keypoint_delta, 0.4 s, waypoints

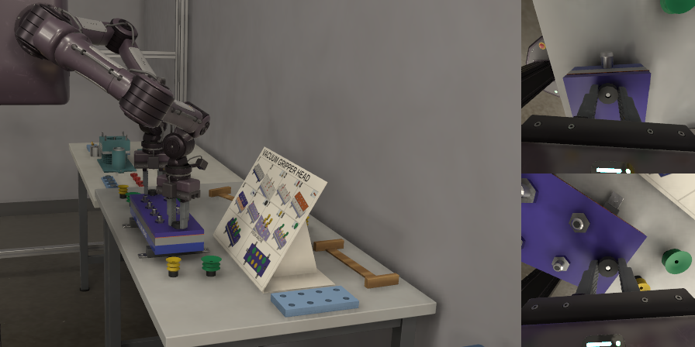R -194 540 1666, 1 100 0, 83 0 -56, 29. L -309 540 1976, 0 100 0, 98 0 21, 29. Base. Camera 640, 1 23 97, 100 -4 0

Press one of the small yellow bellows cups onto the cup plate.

R500501500491499506509499493 L500500500510501501488501498 B500500500
